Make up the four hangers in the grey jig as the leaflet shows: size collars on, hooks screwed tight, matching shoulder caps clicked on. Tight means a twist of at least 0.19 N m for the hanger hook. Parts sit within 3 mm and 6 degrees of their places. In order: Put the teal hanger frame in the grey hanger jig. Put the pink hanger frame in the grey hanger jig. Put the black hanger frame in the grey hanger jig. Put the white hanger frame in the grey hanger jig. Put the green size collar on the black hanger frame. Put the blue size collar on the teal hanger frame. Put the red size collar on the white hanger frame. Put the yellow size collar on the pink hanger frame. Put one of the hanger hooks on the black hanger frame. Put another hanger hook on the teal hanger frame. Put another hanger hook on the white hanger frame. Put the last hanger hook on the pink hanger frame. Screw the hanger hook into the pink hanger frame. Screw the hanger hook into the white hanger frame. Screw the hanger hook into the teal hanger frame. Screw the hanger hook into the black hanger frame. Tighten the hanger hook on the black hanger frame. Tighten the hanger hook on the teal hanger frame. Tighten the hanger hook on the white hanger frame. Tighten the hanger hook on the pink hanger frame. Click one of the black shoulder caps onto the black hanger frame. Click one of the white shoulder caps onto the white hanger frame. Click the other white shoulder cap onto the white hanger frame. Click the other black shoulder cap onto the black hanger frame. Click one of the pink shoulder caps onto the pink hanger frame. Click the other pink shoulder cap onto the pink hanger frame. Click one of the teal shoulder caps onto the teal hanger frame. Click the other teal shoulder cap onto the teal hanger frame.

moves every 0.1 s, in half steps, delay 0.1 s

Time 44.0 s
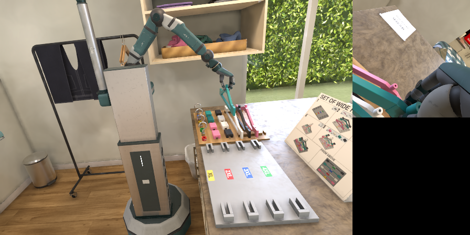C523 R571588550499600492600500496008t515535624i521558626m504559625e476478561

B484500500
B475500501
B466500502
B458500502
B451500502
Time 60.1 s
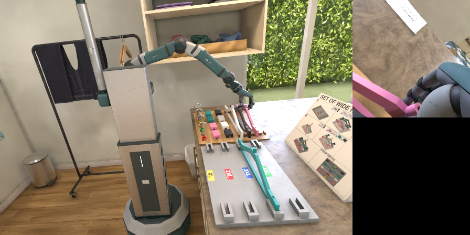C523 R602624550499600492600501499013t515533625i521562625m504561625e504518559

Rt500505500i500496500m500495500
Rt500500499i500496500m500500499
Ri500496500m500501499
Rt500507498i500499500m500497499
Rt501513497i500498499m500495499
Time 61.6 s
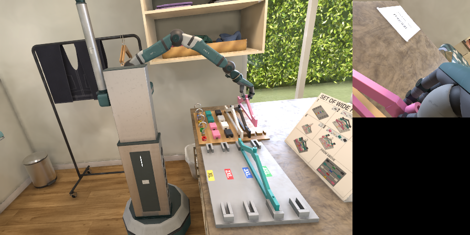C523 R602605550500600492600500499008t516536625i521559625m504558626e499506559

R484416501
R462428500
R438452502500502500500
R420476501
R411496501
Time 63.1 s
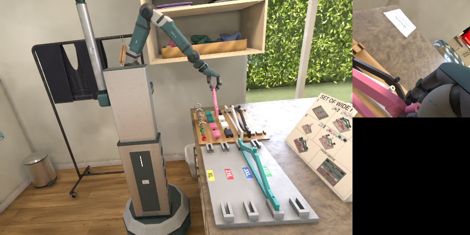C523 R549587550500600492600499494008t516536625i522559625m504558626e461469562

R426502500
R444502500499502502500
R462502500
R479500501
hold
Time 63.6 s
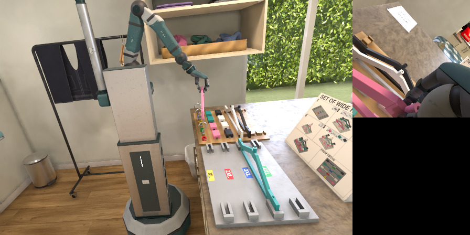C523 R531588551499600492600500492008t516536625i522559625m504558626e451465563

hold
R501500498
hold
hold
hold
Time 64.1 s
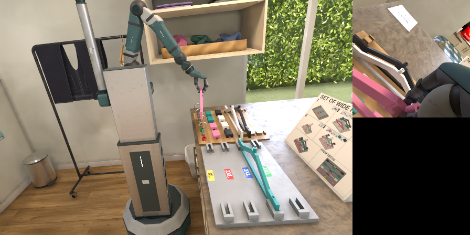C523 R530588550499600492600500492008t516536625i522559625m504558626e450465563

B496500500
B488500500
B478500500
B470500501
B462500501
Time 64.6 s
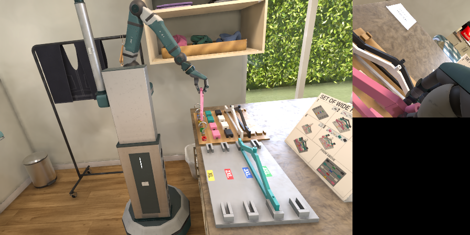C523 R530588545499600492600500492008t516536625i522559625m504558626e450465559

B454500501
B447500501
B440500501
B435500501
B431500501
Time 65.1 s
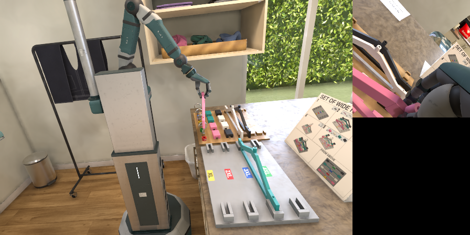C523 R530588518499600492600500492008t516536625i522559625m504558626e449465534

B428500502
B426500502
B426500502
B426500501
B428500501
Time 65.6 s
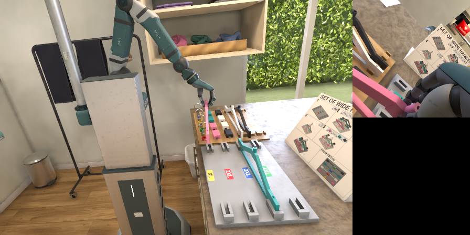C523 R530588482499600492600500493008t516536625i522559625m504558626e449465497

B431500501
B434500502
B440500502
B445500501
B452500501
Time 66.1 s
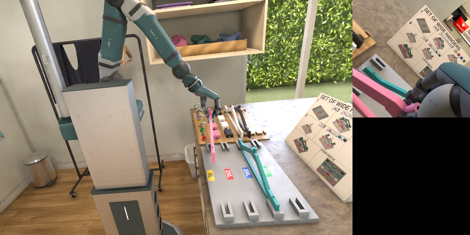C523 R529588448499600492600500493008t516536625i522559625m504558626e449465463

B459500501
B468500501
B477500500
B486500500
hold
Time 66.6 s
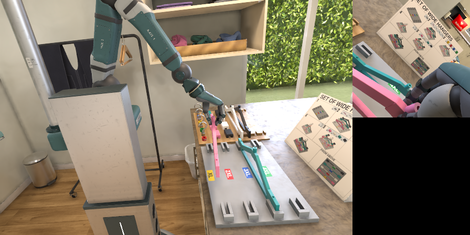C523 R529588431499600492600500494008t516536625i522559625m504558626e448465443

hold
hold
hold
hold
R500506496498498499500
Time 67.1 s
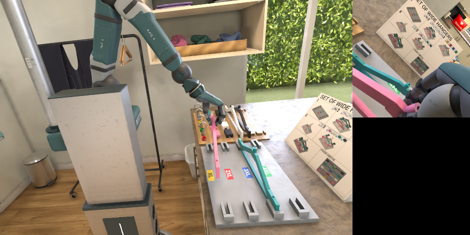C523 R529588430499600492600500494008t516536625i522559625m504558626e448465442

R501514494496496500500
R500526487493494501500
R499538479490492502500
R500554475487490502500
R500562475487488502500
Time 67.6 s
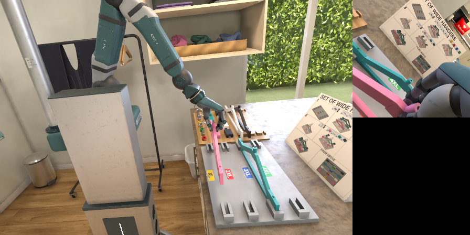C523 R529594427499599486600501499008t516536625i522559625m504558626e453466440

R500562482490490502500
R499554488495494502500
R498538495497498501500
R499522497
R498510499
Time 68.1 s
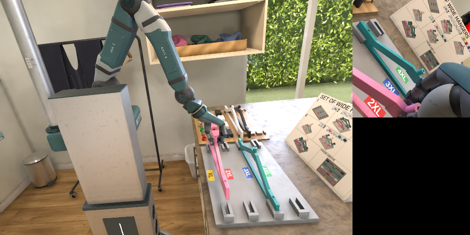C523 R529608423498598480600503504008t516536625i522559625m504558626e467473436

hold
R500500500
hold
hold
hold
R501504498
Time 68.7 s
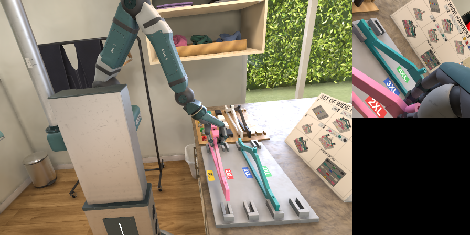C523 R529609423498598480600503504008t516536625i522559625m504558626e468474436

R501510498
R501514498
R501516498
R500518500
R499518502
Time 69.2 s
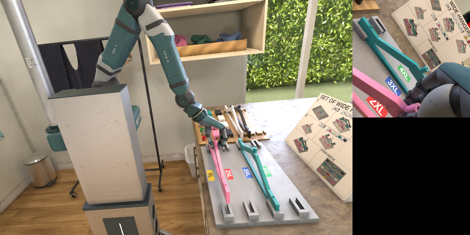C523 R529611423498598480600503504008t516536625i522559625m504558626e471476435

R499522502
R500524500
R499522497
R498516495
R497510496
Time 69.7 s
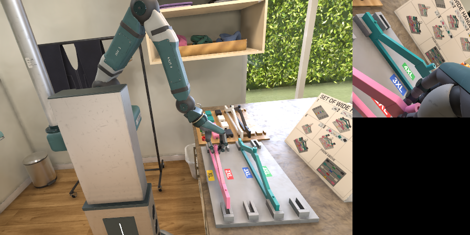C523 R530617423498598480600503504008t516536625i522559625m504558626e476480434

hold
R500500500
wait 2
R501504498
R500508496499500502500
R500512496
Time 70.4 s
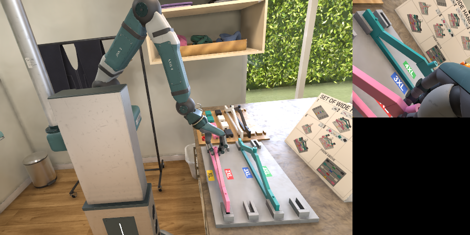C523 R529619422498598480600503504008t516536625i522559625m504558626e477481433

R500514496498500499500
R501514494
R498510495
R499506497
hold
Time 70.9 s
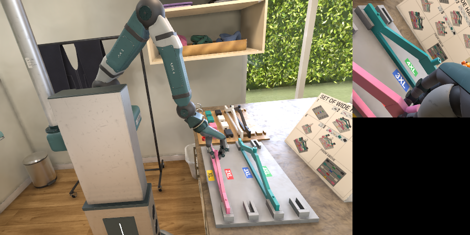C523 R530622421498598479600503504008t516536625i521559625m504558626e480484432

hold
Rt500504499i500498500m500497499
Rt499500500i500500501m500500501
Rt500498500i500502500m500502500
Rt500496500i500504500m500504500
Rt500491499i500509499m500508499
Rt500493499
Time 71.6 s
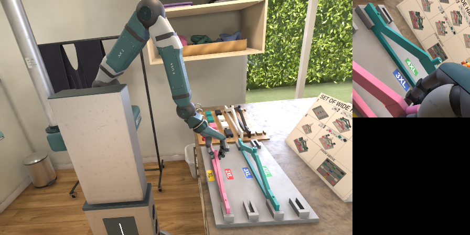C523 R529622421498598479600503504012t516533625i522561625m504560626e480484432

Rt500496499i500502500m500504500
hold
R500494500t500501500m500499500
R500482500
R500468500
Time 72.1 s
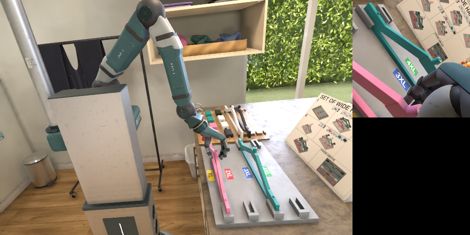C523 R529622421498598479600503504023t515527624i522566625m504566626e480484432

R498454499
R504444500
R515434501
R538444504502500501500
R564468507504500500500
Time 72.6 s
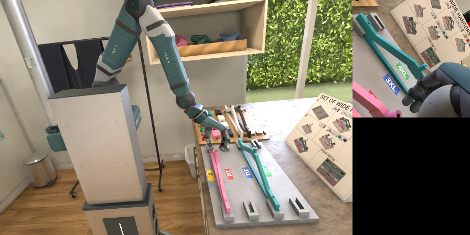C523 R531610421498598479600502504022t515528625i522565625m504565625e470476435

R586490509504500500500
R593500508505500498500
R593502508505502498500
R587500510505502498500
R589500511505502498500
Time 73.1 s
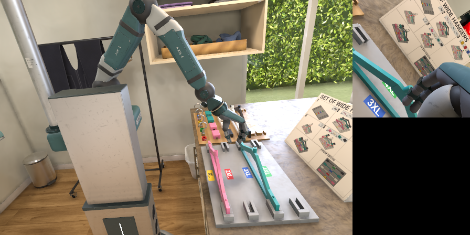C523 R551606422498599483600502504022t515528625i522565625m504565625e475479436

R589502511505502498500
R589502511505502498500
R589502511505504496500
R587500510505504496500
R584502508505504498500
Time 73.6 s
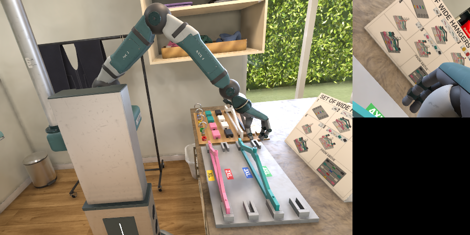C523 R574606425499599488600502501022t515528625i522565625m504565625e486489437

R571502506
R549502505504502497500
R527498505
R510498503
hold
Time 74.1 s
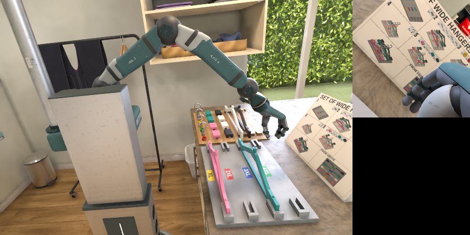C523 R590607427499600491600501499022t515528625i522565625m504565625e493498437

hold
B502500500
B508500500
B516500500
B526500500
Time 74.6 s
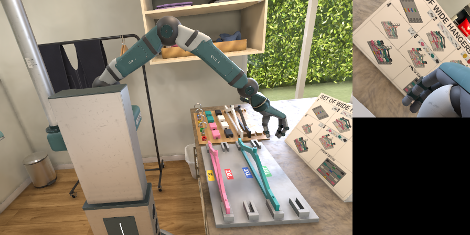C523 R590607428500600491600500499022t515528625i522565625m504565625e493498438

B535500500
B543500499
B550500499
B556500499
B563500499
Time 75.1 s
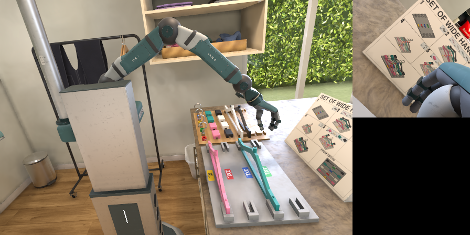C523 R590607447500600491600500499022t515528625i522565625m504565625e493498457

B567500499
B571500499
B573500500
B574500499
B574500499
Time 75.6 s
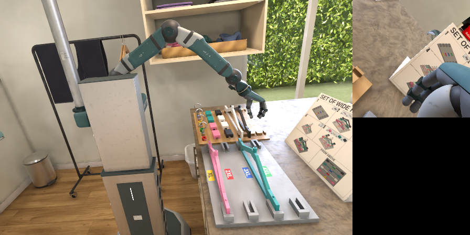C523 R590607481500600491600500499022t515528625i522565625m504565625e493498491

B573500499
B571500499
B567500499
B563500499
B557500500
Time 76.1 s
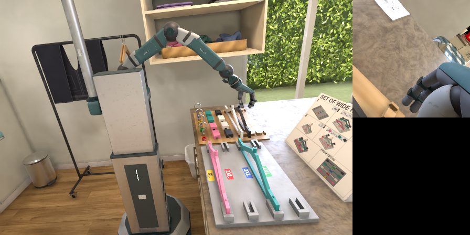C523 R590607518500600491600500498022t515528625i522565625m504565625e494498528

B551500500
B543500500
B535500499
B526500499
B517500500
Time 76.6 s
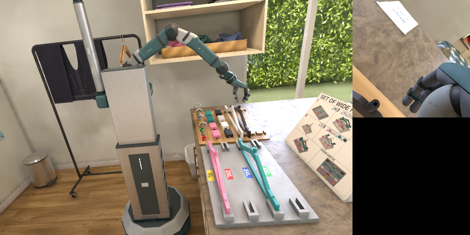C523 R591607543499600491600500498022t515528625i522565625m504565625e494498553

B508500500
hold
hold
hold
hold
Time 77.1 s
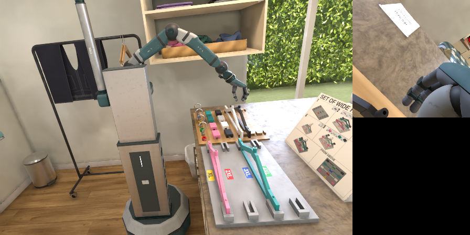C523 R591607546499600491600500498022t515528625i522565625m504565625e494498557

R502508505
R503518508
R503532515
R503540520
R502544514500500500500
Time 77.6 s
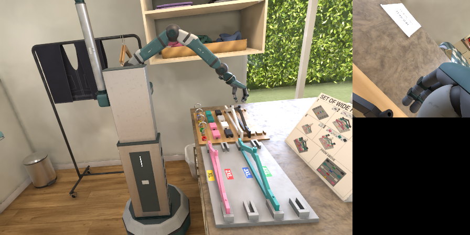C523 R591610548500600492600500498022t515528625i522565625m504565625e495501558

R502542505
R499540502500500500500
R499540502
R500532500
R500526500
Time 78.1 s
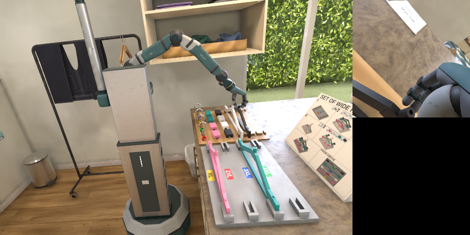C523 R592621550499600492600500499022t515528625i522565625m504565625e499507558

R500512500
hold
hold
Rt500505500i500495500m500495500
hold
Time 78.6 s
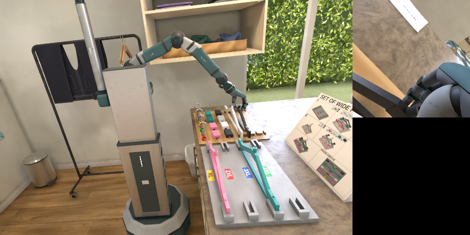C523 R591624550499600492600500499022t515528625i522565625m504565625e500510558

Rt500505500i500495500m500495500
Rt500505500i500494500m500495500
R500500500t500505500i500495500m500495500
Rt499503500i500494500m500495500
Rt500504499i499498499m500499499
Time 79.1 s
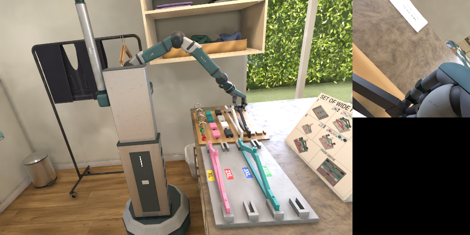C523 R592624550500600492600500499009t516534625i522558626m504558626e500510558

Rt500508497i499496498m500499498
R500500500t501510496m500499498
R500490500t501510497i500494498m500496499
R500478500i500493498
R500464500
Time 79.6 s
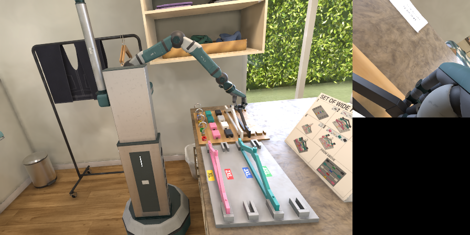C523 R592623550499600492600500499008t515535624i521558626m504558626e500509558

R500452500
R498442499
R498440499
R496452500
R493470501
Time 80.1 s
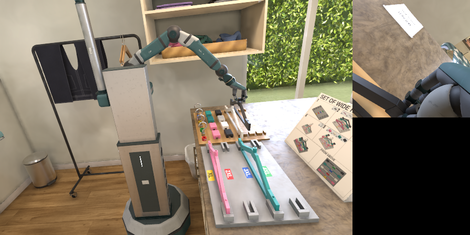C523 R591610550500600492600500499008t516535625i522557626m504558626e496502559

R493488501
hold
R500498500
hold
hold
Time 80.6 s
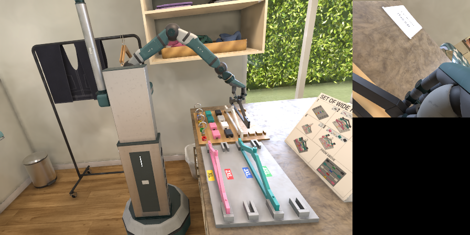C523 R590608550499600492600500499008t516535625i522557626m504558626e494499559

B496500500
B488500500
B479500500
B470500500
B461500500
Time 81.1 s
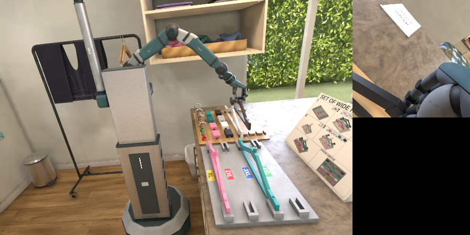C523 R590608544499600492600500499008t516535625i522557626m504558626e494499555

B454500500
B447500500
B441500500
B435500501
B431500501
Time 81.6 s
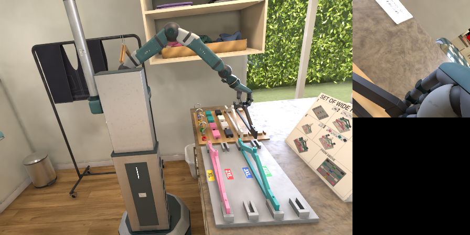C523 R590608518499600492600500499008t516535625i522557626m504558626e494499530

B429500500
B427500500
B426500500
B426500501
B427500500
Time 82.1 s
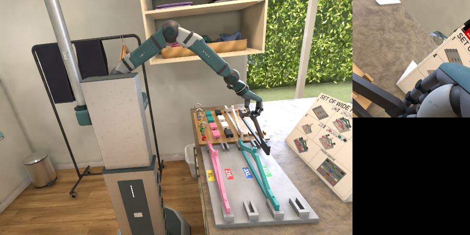C523 R590608481499600492600500499008t516535625i522557626m504558626e494499493

B431500500
B434500500
B439500501
B444500501
B452500500
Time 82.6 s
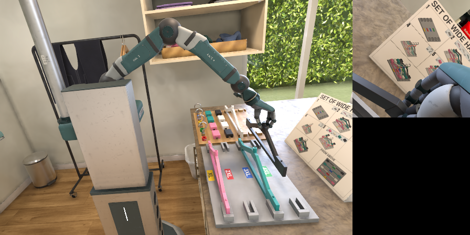C523 R589608447499600492600500499008t516535625i522557626m504558626e493499458

B459500500
B467500500
B475500500
B484500500
hold
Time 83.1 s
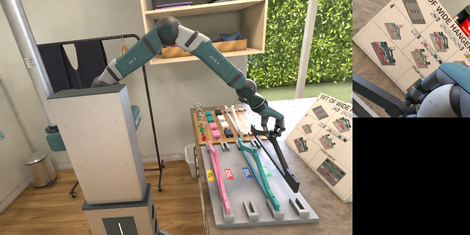C523 R589608429499600492600500499008t516535625i522557626m504558626e493499438

hold
hold
R499502493 B500500500
R499508479498500499500
R501516469496500498500
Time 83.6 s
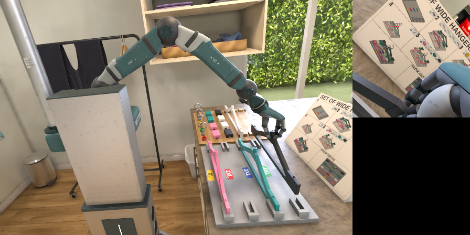C523 R589608427500600492600500499008t516535625i522557626m504558626e493499436

R502522465495500497500
R501522471
R499518484498500499500
R499510493498500499500
hold
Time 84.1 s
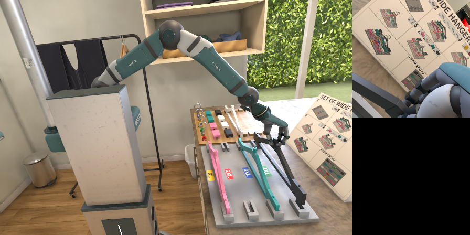C523 R590613421501599489600499499008t516535625i522557626m504558626e495502433

hold
hold
R499504497
R499508497
R499512497
